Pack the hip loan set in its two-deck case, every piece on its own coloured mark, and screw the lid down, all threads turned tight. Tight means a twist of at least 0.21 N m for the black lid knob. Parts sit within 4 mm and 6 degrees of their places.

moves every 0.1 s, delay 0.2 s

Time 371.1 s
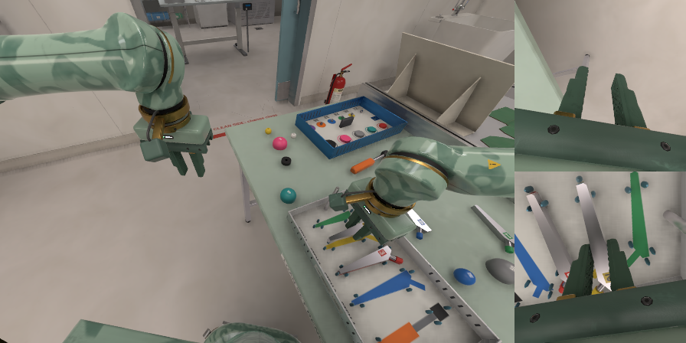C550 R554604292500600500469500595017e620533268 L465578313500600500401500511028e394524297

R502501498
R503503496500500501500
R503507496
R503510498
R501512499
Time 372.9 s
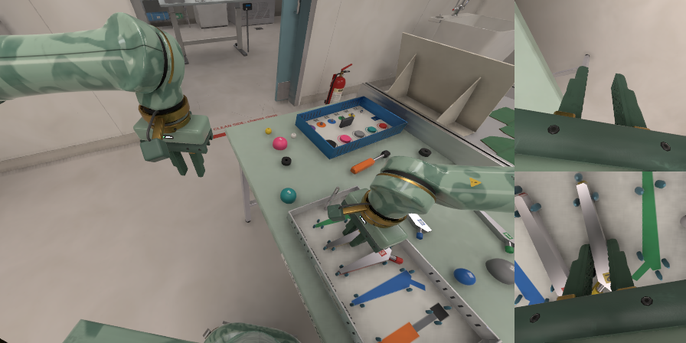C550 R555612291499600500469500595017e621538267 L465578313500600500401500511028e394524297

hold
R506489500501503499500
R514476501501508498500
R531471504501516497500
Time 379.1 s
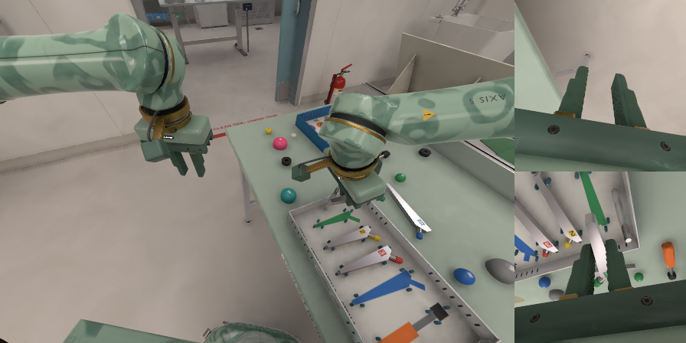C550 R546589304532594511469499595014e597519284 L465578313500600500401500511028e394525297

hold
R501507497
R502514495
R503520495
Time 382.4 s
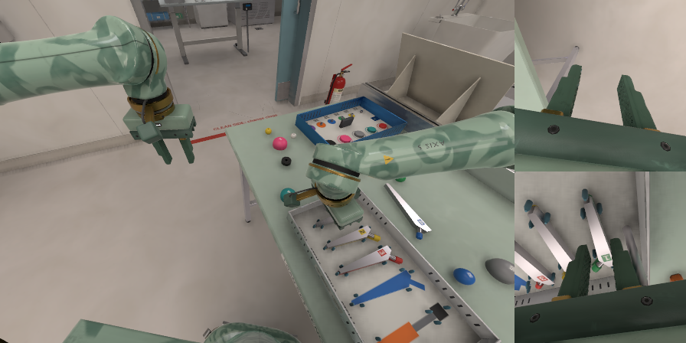C550 R547597303532594511468499595024e598526286 L449584330500600499401500486042e387529293

R521454514498500504500 L468527532501486500500
R534471523497500506500 L476525526501489501500
R545485530497500507500 L484521517501493501500
R550493532498500508500 L493513508
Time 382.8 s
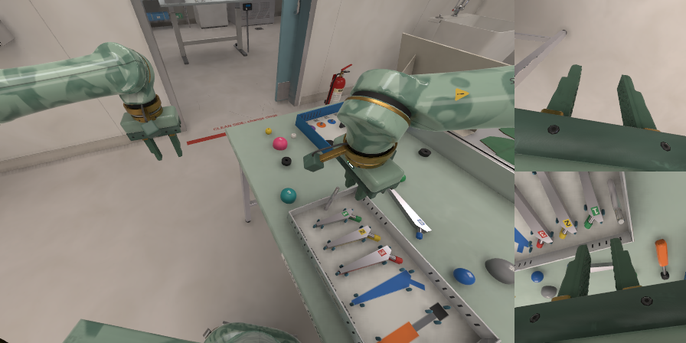C550 R556581309526596509469500595024e607515276 L437594342500600500405500470042e385535291

R549494532498500508500 L497504502500499500500
R548493532497500508500
R549493533497500508500 L500499500
R549494533498500507500
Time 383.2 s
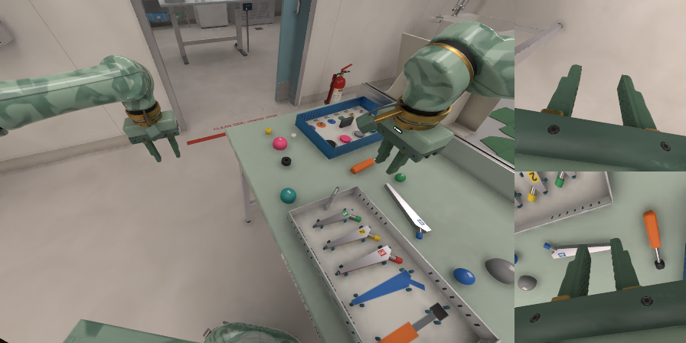C550 R579577326512599503469500595024e617517267 L435597344500600500406500467042e385537291

R548495531498500507500
R539500525498500506500
R528505518499500504500
R515505510
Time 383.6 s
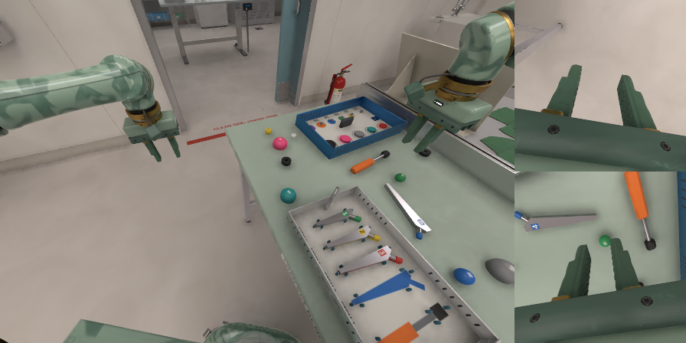C550 R597576338501600500468500595024e617519268 L435597344500600500406500467042e385537291

hold
hold
hold
hold
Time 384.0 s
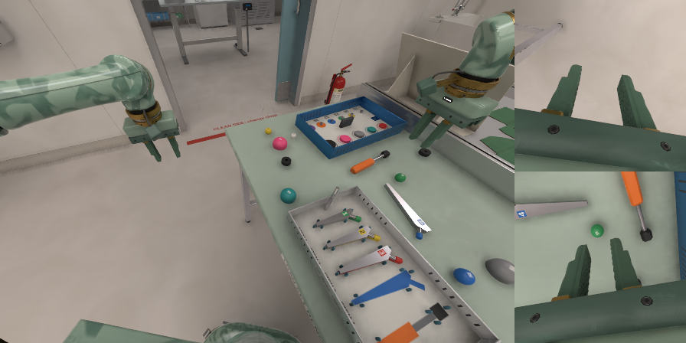C550 R599577340500600500468500595024e617521269 L435597344500600500406500467042e385537291

hold
B500501498
B500503493
B501506486
B502509478
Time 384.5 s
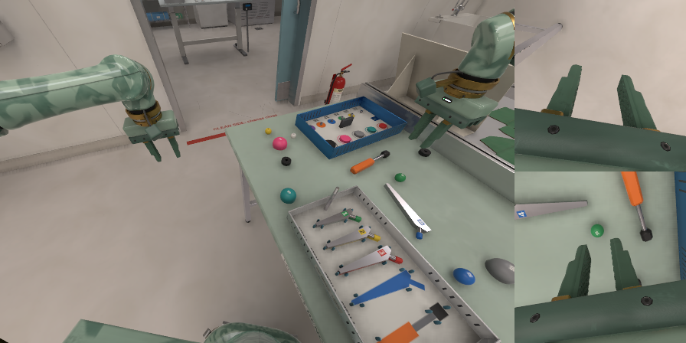C550 R599577340501600500468500595024e617521269 L435597344500600500406500467042e385537291

B503512470
B503514463
B503517457
B504520451
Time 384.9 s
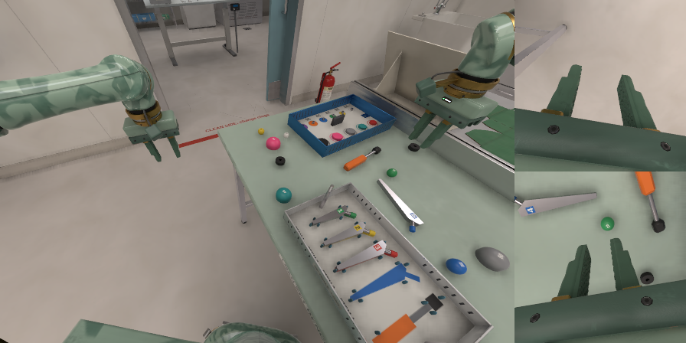C550 R599577340501600500468500595024e617521269 L435597344500600500406500467042e385537291

B505523444
B506525438
B506527433
B506528429
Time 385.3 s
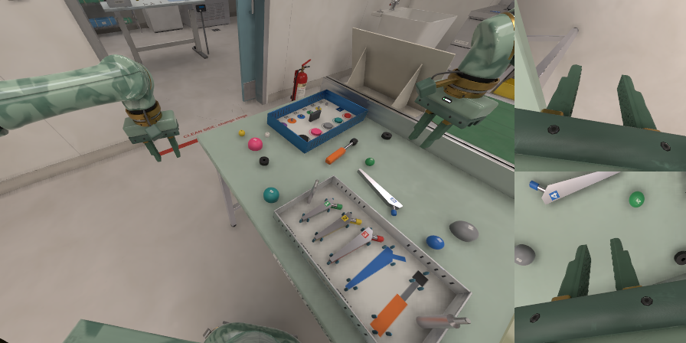C550 R599577340501600500468500595024e617521267 L435597344500600500406500467042e386537295

B507529426
B508531422
B508532419
B508533418
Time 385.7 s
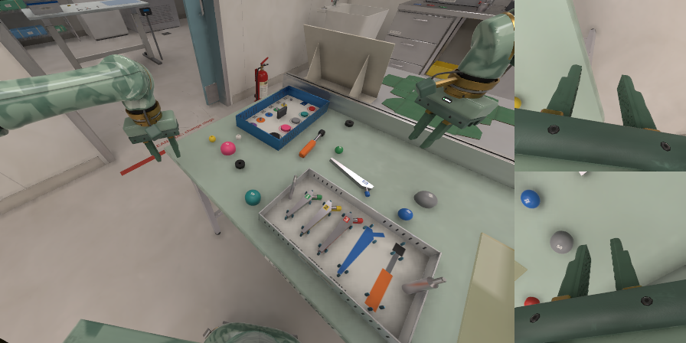C550 R599577340500600500468500595024e617521266 L435597344500600500406500467042e386537296

B508533417
B508534416
B508533417
B508533417
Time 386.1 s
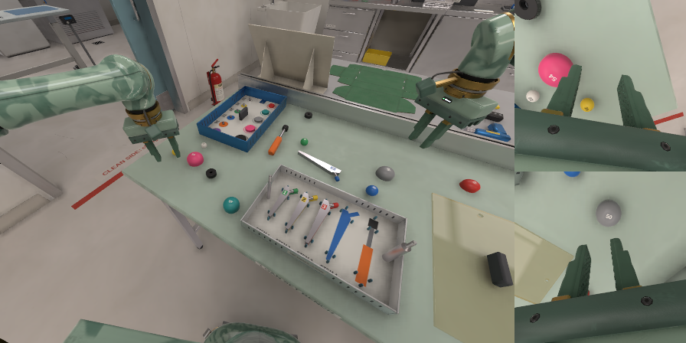C550 R599577340500600500468500595024e617521269 L435597344500600500406500467042e385537291

B508532419
B507531422
B507530425
B507529428
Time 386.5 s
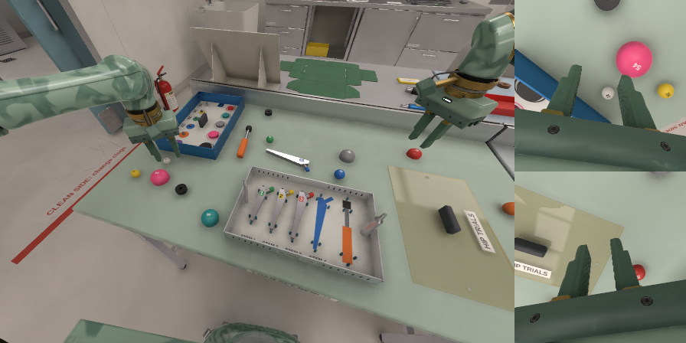C550 R599577340500600500468500595024e617521269 L435597344500600499406500467042e385537291

B506527433
B506525437
B505523442
B504520449
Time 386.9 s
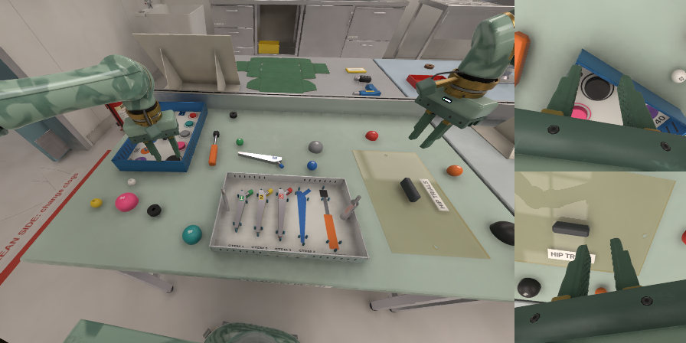C550 R599577340500600500468500595024e617521267 L435597344500600499406500467042e386537294

B504518455
B503515462
B502513469
B502510477
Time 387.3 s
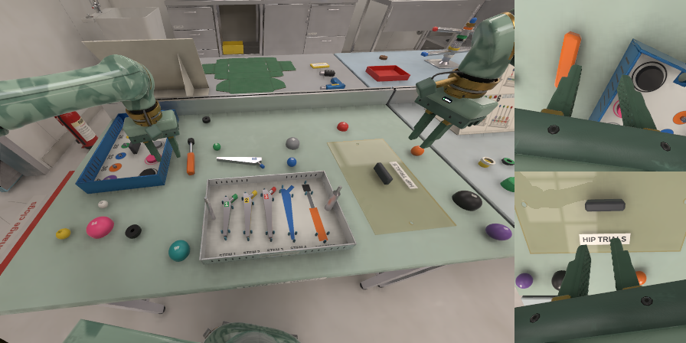C550 R599577340500600500468500595024e617521268 L435597344500600500406500467042e386537293

B501507484
B501503491
hold
hold
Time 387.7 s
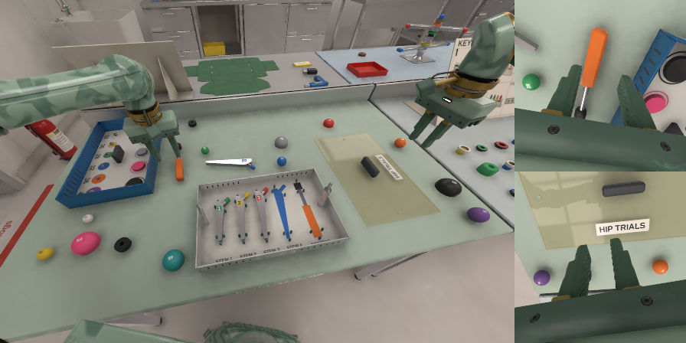C550 R599577340501600500468500595024e617521269 L435597344500600500406500467042e385537292

hold
hold
L500504502
L500510505500501500500
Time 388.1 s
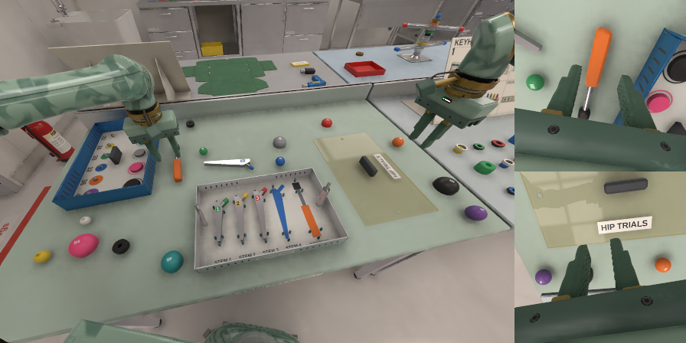C550 R599577340501600500468500595024e617521269 L435597344500600500406500467042e385537291

L500515505
L500519503
L500524501501500500500
L500528500
